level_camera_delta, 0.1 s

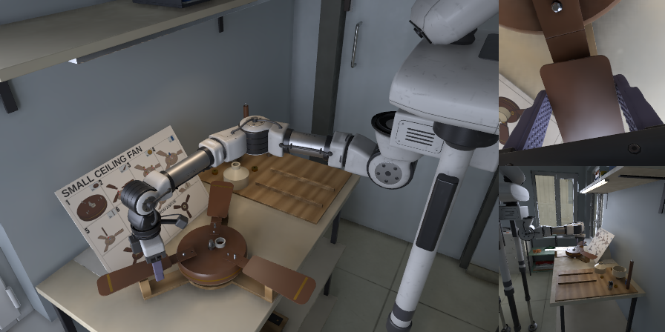R -258 742 669, -1 100 1, 46 1 -89, 64. Base. Camera 1624, -1 55 84, 100 2 0

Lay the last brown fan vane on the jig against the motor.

R500505500500500500490 B500500500
